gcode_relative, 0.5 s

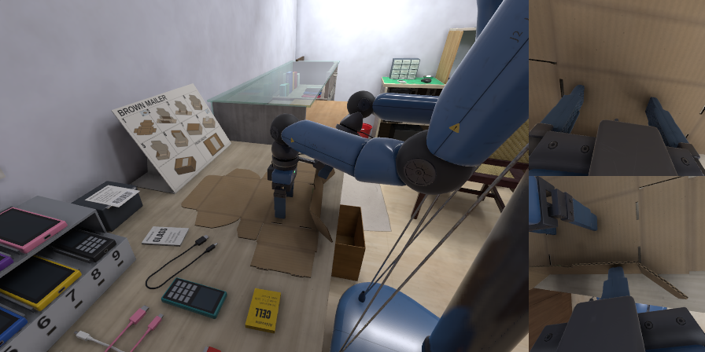R 354 -104 881, 33 32 -89, 22 -94 -26, 0. L 440 17 835, 0 0 -100, 8 -100 0, 94. Base. Camera 266 567 1266, 34 -79 -51, -93 -37 -3

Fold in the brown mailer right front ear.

T1 G91 G1 X-34.7 Y-3.6 Z-8.2 A2.7 B-6.3 C1.0 S0.3
T2 G91 G1 X0.0 Y0.0 Z0.0 A0.0 B0.0 C0.0 S94.0
